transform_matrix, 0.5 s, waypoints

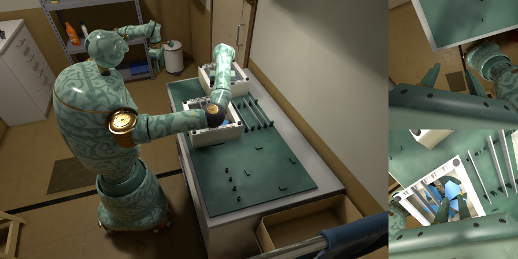R 581 -152 996, -1 1 -100, 84 -54 -1, 20. L 429 249 994, 0 0 -100, -69 -72 0, 60. Base. Camera 75 -841 1659, 31 61 -73, 87 -49 -4
right matrix: 0.543 0.840 -0.007 0.581 0.840 -0.543 0.007 -0.152 0.002 -0.010 -1.000 0.996; gripper: 0.020
left matrix: 0.721 -0.693 0.002 0.429 -0.693 -0.721 -0.001 0.249 0.002 -0.001 -1.000 0.994; gripper: 0.060
base: 0.000 0.000 0.000

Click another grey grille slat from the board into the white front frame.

right matrix: 0.270 0.963 -0.002 0.663 0.963 -0.270 -0.002 -0.215 -0.003 -0.001 -1.000 0.939
left matrix: 0.721 -0.693 0.001 0.429 -0.693 -0.721 -0.001 0.249 0.001 0.000 -1.000 0.994
